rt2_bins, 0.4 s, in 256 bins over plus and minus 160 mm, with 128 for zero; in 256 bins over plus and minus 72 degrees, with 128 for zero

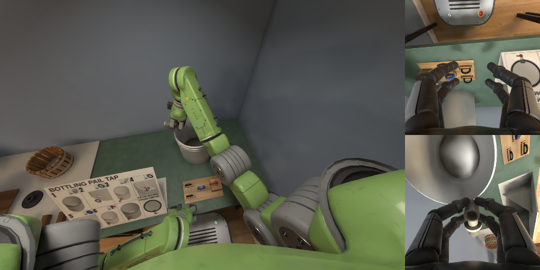R 526 40 318, 7 20 -98, -94 34 0, 6, tips 19 -11 145, 18 11 145, -18 15 146, -18 -16 146. L 189 63 122, 31 -2 -95, 6 100 0, 53, tips 18 34 146, 18 -34 147, -18 -34 147, -18 34 147. Base. Camera 105 -11 818, 57 -9 -81, -15 -99 0

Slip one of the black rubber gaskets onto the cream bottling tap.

0 128 128 128 128 128 128 255 128 128 128 128 128 128 128 128 128 128 129 128 128 128 128 128 128 128 148 128 128 128 128 128 128 128 128 128 128 128 128 116 113 111
